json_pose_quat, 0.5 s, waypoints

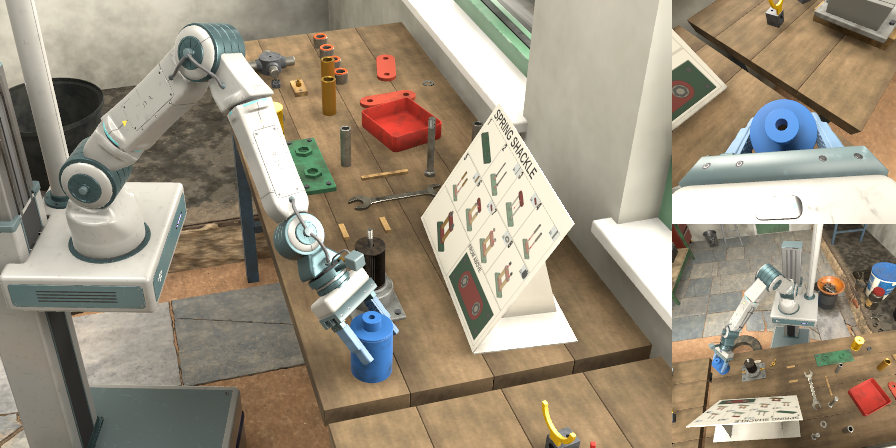R 611 -338 70, 60 -36 -72, -51 -86 1, 72. Base. Camera 626 -1486 1129, -6 81 -58, 100 5 -2
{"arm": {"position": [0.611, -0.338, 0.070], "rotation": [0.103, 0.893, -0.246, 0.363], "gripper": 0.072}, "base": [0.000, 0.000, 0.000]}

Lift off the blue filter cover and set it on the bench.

{"arm": {"position": [0.611, -0.337, 0.066], "rotation": [0.104, 0.892, -0.248, 0.363], "gripper": 0.094}}
